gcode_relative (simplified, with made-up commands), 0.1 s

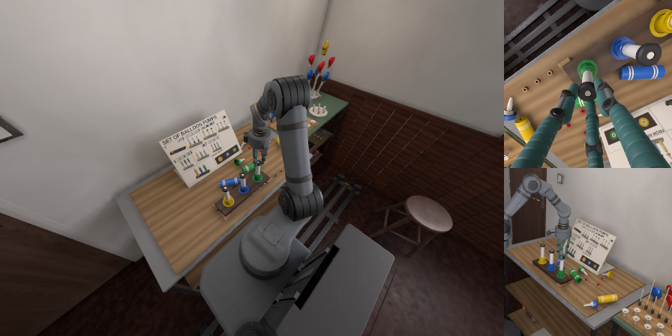R 385 -313 187, 2 0 -100, -18 98 -1, 32. Base. Camera -6 116 849, 45 -44 -78, -70 -71 0

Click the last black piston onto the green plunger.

G91 G1 X0.2 Y-0.2 Z-1.6 A0.0 B0.0 C0.0 S0.3
